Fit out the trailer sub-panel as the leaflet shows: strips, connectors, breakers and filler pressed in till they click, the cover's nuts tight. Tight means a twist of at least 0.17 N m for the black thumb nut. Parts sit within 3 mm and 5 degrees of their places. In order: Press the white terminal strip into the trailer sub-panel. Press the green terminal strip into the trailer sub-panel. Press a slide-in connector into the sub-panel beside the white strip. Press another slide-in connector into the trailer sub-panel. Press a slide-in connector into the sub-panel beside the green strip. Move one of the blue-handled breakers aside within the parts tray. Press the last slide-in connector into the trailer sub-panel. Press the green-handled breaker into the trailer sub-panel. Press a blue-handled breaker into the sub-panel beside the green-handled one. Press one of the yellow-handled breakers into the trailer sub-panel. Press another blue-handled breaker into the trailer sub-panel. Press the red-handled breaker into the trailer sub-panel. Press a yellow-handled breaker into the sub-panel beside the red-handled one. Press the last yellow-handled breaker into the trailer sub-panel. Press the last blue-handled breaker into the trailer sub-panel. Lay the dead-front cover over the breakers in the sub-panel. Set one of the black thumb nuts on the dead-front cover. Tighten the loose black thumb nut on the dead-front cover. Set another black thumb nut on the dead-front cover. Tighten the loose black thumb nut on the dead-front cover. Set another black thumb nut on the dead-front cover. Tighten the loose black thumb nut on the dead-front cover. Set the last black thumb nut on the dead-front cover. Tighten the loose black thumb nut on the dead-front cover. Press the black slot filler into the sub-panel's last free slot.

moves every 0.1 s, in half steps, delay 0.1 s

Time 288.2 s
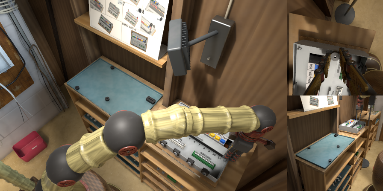C553 R588705331499600501450500413023e486617309

R496496498500604500500
R496496498500604500494
R496496498500604500500
R496496498500604500500
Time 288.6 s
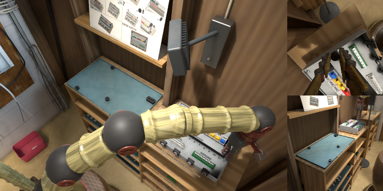C553 R588705331500600501401500483023e486617309

R496496498500604500500
R496496498500604500500
R496496498499606502500
R496496498499606502500
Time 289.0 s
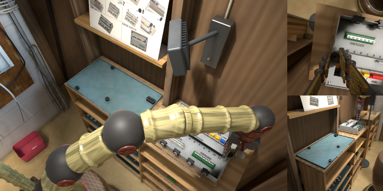C553 R588705331500600501413500550023e486617309

R496496498500604500500
R496496498500604500500
R496496498500604500500
R496496498500604500500
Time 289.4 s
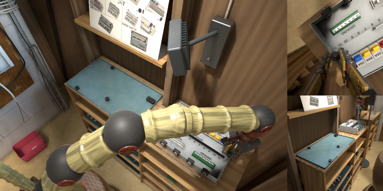C553 R588705331500600500474500597023e486617310

R496496498500606500500
R496496498500606500500
R496496498500604500500
R496496498500604500500
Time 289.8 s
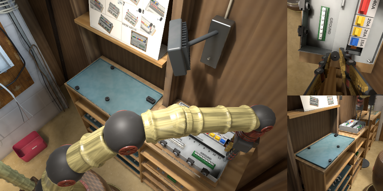C553 R588705331500600500558500581023e486617310

R496496498500604500500
R496496498500604500500
R496496498500606500500
R496496498500606500500
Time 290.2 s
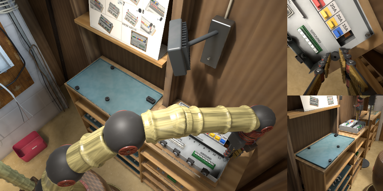C553 R588705330500600500597500526023e486617309

R496494498500604500500
R496496498500604500500
R496496498500604500500
R496494498500604500500
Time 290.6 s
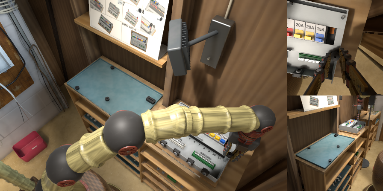C553 R588705330500600501581501441023e486617309

R496494498500598500500
R496494498500562500500
hold
hold
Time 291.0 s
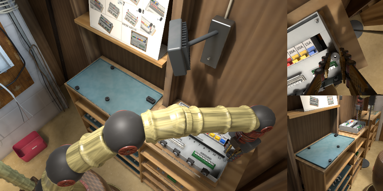C553 R588705331500600501546501411023e486617309

R496494498500500500500
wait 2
R496494498500494500510
R496494498500488500507
R496494498500474500500
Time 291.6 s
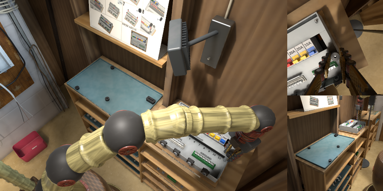C553 R588705331500600500546501411023e486617309

R496494498500456500500
R498496499500430500500
R499498502500408500500
R499498502500398500500
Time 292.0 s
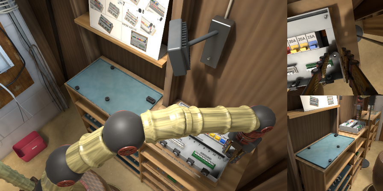C553 R588705330500600500578501438030e486617309

R497496501500396500500
R496496498500394500500
R496496498501394498500
R496496498500396500500
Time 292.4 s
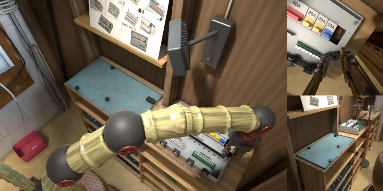C553 R588705330500600500600500502030e486617310

R496494498500396500500
R497496501500396500500
R498496499500396500500
R498496499500396500500
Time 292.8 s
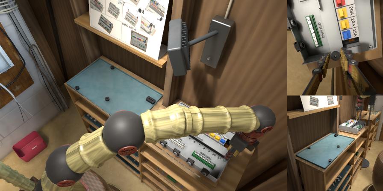C553 R588705330500600501569500572030e486617309

R498496499500396500500
R496496500500394500500
R496496500500394500500
R498496499500396500500
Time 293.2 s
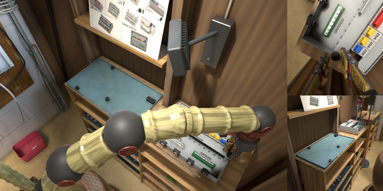C553 R588705330499600501497499600030e486617309

R498496499501396498500
R498498499501396498500
R496496500498396499500
R496496500498396499500
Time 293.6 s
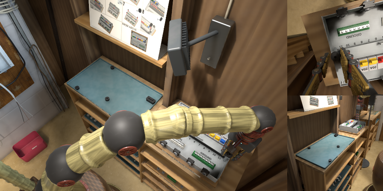C553 R588705330500600501427499569030e486617309

R497496501500396500500
R498496499500396500500
R498496499500396500500
R496496498501394498500
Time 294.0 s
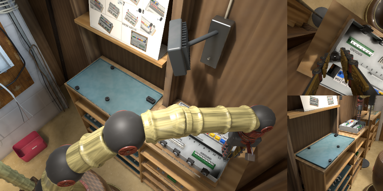C553 R588705330500600500401500488030e486617309

R496496498501394498500
R496496498500396500500
R497496501500396500500
R497496501500396500500
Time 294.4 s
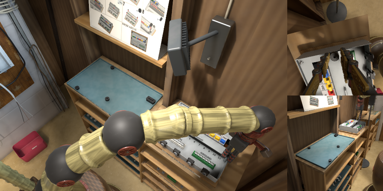C553 R588705330499600501439500421030e486617309

R498494499501402498500
R498494499501440498500
R496496498500478500500
hold
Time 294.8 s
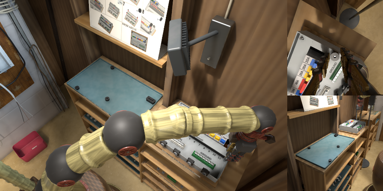C553 R588705330500600501491501400030e486617309

hold
R497496501500506500484
R497496501500512500500
R498496499500524500500
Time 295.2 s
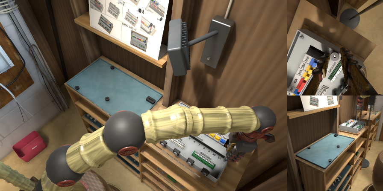C553 R588705330499600501489501401030e486617309

R496496498500542500500
R496496498500570500500
R496496498498592499500
R496496498498602499500
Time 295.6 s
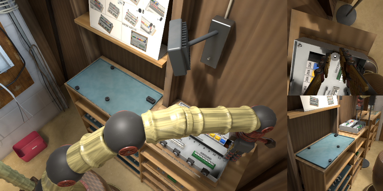C553 R588705331499600501458501409023e486617309

R496496498500604500500
R496496498500604500500
R496496498500604500500
R496496498500604500500
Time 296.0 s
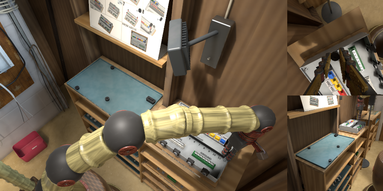C553 R588705331500600501404500473023e486617309

R496496498500604500500
R496496498500604500500
R496496498500604500500
R496496498500604500500
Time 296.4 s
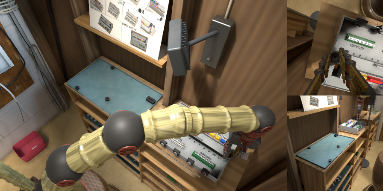C553 R588705331500600501408500540023e486617309

R496496498500604500500
R496496498500604500500
R496496498500604500500
R496496498500604500500
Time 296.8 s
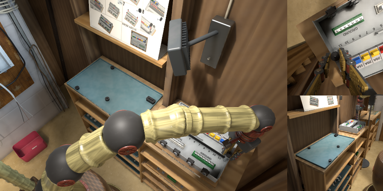C553 R588705331500600500473500596023e486617309

R496496498500604500500
R496496498500604500500
R496496498500604500500
R496496498500606500500
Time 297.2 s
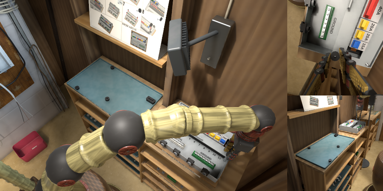C553 R588705331500600500548500588023e486617310

R496496498500606500500
R496496498500604500500
R496496498500604500500
R496496498500606500500
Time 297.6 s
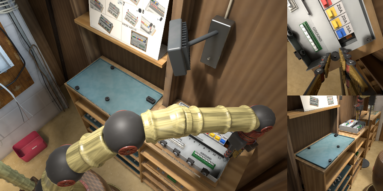C553 R588705331500600500596500529023e486617309

R496496498500608500500
R498496499500608500500
R499496497500600500500
R497496496500562500500
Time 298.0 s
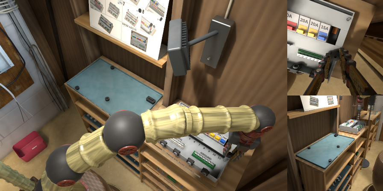C553 R588705331499600501592501461023e486617309

R495496497500524500500
hold
hold
R496496498500500500510
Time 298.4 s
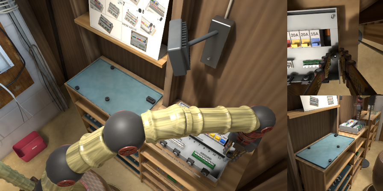C553 R588705331500600501578501437022e486617309

R496496498500500500507
hold
hold
hold
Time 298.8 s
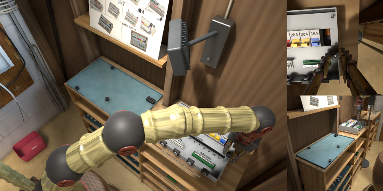C553 R588705330499600501577501437030e486617309

hold
R498496499500492500500
R498496499500458500500
R498496499501420498500
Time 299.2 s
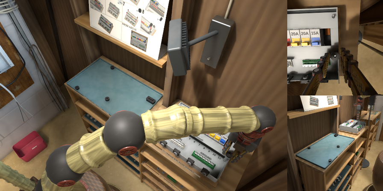C553 R588705330499600501585501448030e486617309

R497496501501404498500
R496496500500402500500
R496496498498400499500
R498496499498400499500
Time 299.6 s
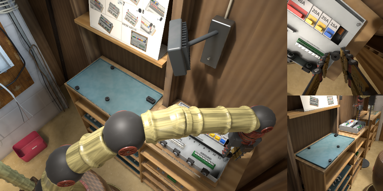C553 R588705330500600501598500518030e486617309

R497494501500400500500
R497496501500406500500
R496496498500442500500
R496496498500480500500
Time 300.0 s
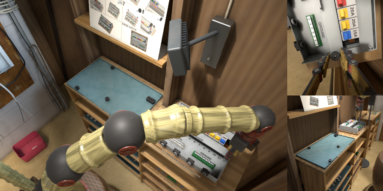C553 R588705330500600500570500571030e486617310

hold
hold
R498496499500500500484
hold
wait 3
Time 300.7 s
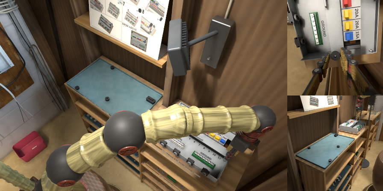C553 R588705330499600500568500574030e486617309

hold
hold
hold
R496496500500508500500
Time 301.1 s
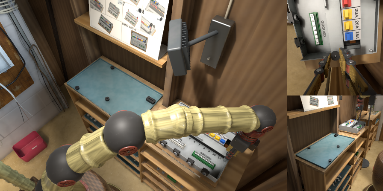C553 R588705330499600500568500573023e486617309

R496496500500546500500
R496496500500586500500
R498496499500606500500
R498496499501610498500
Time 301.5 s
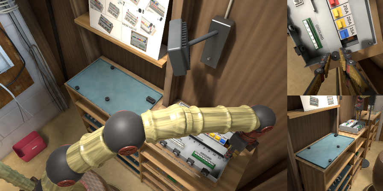C553 R588705331499600500592501539023e486617310

R497496496501610498500
R497496496500604500500
R498496499500566500500
hold
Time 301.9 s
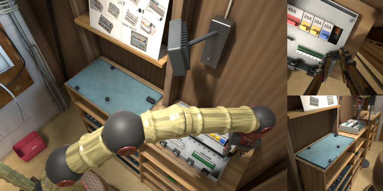C553 R588705331499600501594501466023e486617309

hold
hold
R497496496498502499513
hold
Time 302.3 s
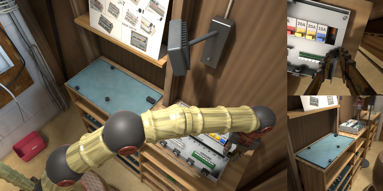C553 R588705331499600501592501462022e486617309

hold
hold
R497496501
hold
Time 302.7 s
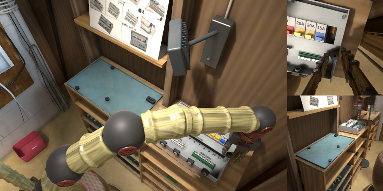C553 R588705330500600501592501461036e486617309

R497488501
R496472498
R483464503501494498500
R460466509503484499500
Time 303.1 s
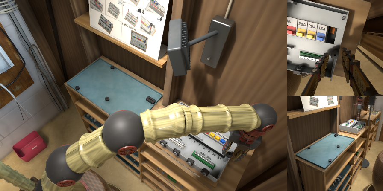C553 R587701331500600501593500462036e484615309

R437476518501476498500
R422488521502470496500
R413498526502466496500
R410502526501464498500
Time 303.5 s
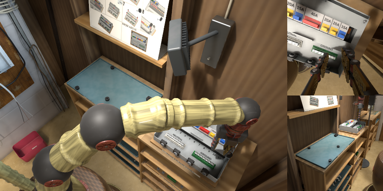C553 R574699335502600502598498480036e474609309

R412504527501464498500
R413506530501464498500
R413506530499464497500
R412504532499464497500
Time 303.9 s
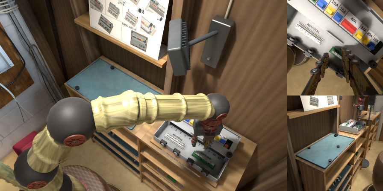C553 R555701341504600503600496507036e458602308

R413504534498462499500
R415504535498462499500
R417504536498464499500
R416502538497464501500
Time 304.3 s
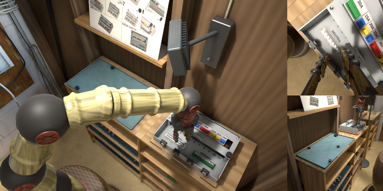C553 R537702349506600503594494535036e444597307

R419500540497464501500
R421502541497464501500
R422502543496464503500
R422500543494464504500
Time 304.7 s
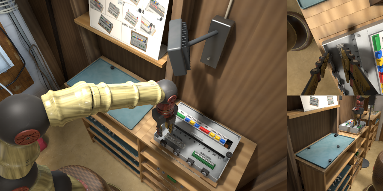C553 R520704358506600501581495559036e434595306

R424498544494464504500
R425498547496464504500
R426498548496464504500
R427498546496464504500
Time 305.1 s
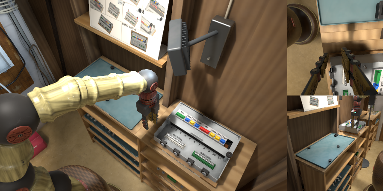C553 R501704370504600497559500581036e427594306

R428498549495464506500
R430496550495466506500
R432498551495466506500
R430498550494464508500
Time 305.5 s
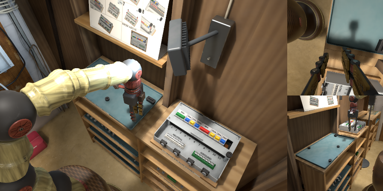C553 R486704381502600493535506593036e426594308

R432496551494464508500
R431496552493466510500
R431498552495466511500
R433498553495466511500
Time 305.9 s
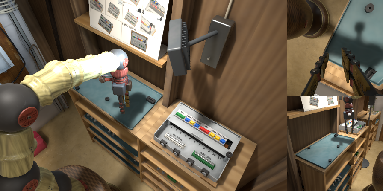C553 R472704391500599488512512599036e426595313

R434498552495466511500
R435496552495466511500
R434496552495464511500
R434498552495464513500
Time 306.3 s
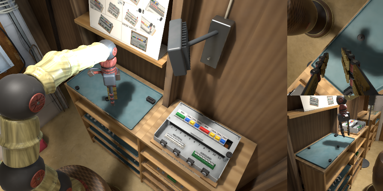C553 R458704403497598483485517597036e426596321

R435498552495466513500
R435498552495468513500
R434498554495466513500
R435498552497466514500
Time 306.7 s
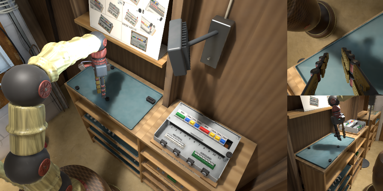C553 R443704414494597477458518589036e425599332

R435498552497468514500
R434500550496468516500
R434500552496466516500
R435500552496466516500
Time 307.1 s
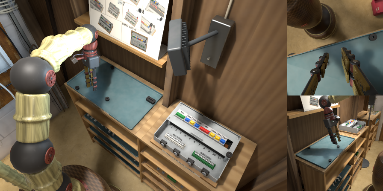C553 R427705428490595471433515572036e422606348

R436500551496468516500
R437502549496468516500
R439502545499470515500
R444502539499474515500
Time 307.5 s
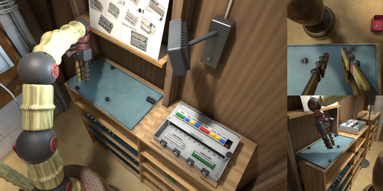C553 R415706438487593466417509556036e419611358

R455502531500478513500
R463506524499482511500
R470508516500488509500
R478510509499492506500
